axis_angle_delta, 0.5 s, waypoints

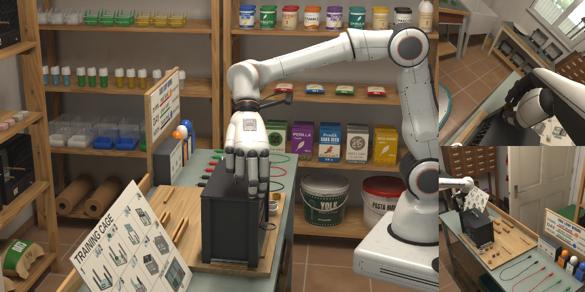R 402 328 243, 1 1 -100, -53 85 0, 21, tips 21 44 177, 33 87 178, 9 87 178, -14 57 94, -30 55 85. Base. Camera -323 1701 889, 49 -81 -32, -86 -52 -1

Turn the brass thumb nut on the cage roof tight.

position: -0.1 0.0 -0.1; rotation: -0.13 0.19 -0.97 2.6; gripper: 0.3; thumb: 0.4 3.9 -1.6; index: -0.3 -1.8 -0.8; middle: -0.1 -1.6 -0.9; ring: 0.0 0.0 -0.7; little: 0.1 0.1 -0.7
